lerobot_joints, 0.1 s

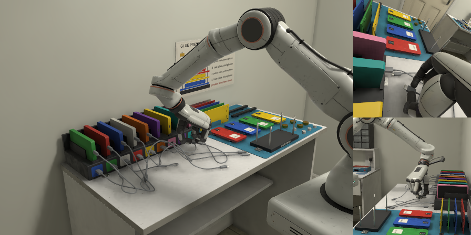R joints -17 47 79 -60 88 119, 687 45 29, 15 -2 -99, -34 -94 -3, 1, tips 25 51 154, 26 83 156, 9 64 89, -14 60 80, -31 59 72. Torso joints 518. Base. Camera -288 748 572, 79 -51 -34, -55 -84 -2
{"j1.pos": -16.6, "j2.pos": 47.1, "j3.pos": 79.3, "j4.pos": -59.7, "j5.pos": 87.7, "j6.pos": 119.3, "grip.pos": 1, "thumb_x.pos": 24.7, "thumb_y.pos": 50.8, "thumb_z.pos": 153.8, "index_x.pos": 25.7, "index_y.pos": 82.7, "index_z.pos": 156.1, "middle_x.pos": 8.9, "middle_y.pos": 64.2, "middle_z.pos": 88.9, "ring_x.pos": -14.1, "ring_y.pos": 60.2, "ring_z.pos": 79.7, "little_x.pos": -30.9, "little_y.pos": 59.0, "little_z.pos": 72.4, "t1.pos": 518.3, "forward.pos": 0.0, "left.pos": 0.0, "turn_left.pos": 0.0}

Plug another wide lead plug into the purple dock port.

{"j1.pos": -16.7, "j2.pos": 41.6, "j3.pos": 88.0, "j4.pos": -60.4, "j5.pos": 80.1, "j6.pos": 119.2, "grip.pos": 0, "thumb_x.pos": 25.7, "thumb_y.pos": 61.8, "thumb_z.pos": 149.8, "index_x.pos": 27.7, "index_y.pos": 71.7, "index_z.pos": 151.1, "middle_x.pos": 8.9, "middle_y.pos": 64.5, "middle_z.pos": 88.9, "ring_x.pos": -14.3, "ring_y.pos": 60.6, "ring_z.pos": 79.1, "little_x.pos": -30.4, "little_y.pos": 58.9, "little_z.pos": 72.4, "t1.pos": 518.3, "forward.pos": -0.1, "left.pos": 0.0, "turn_left.pos": 0.0}
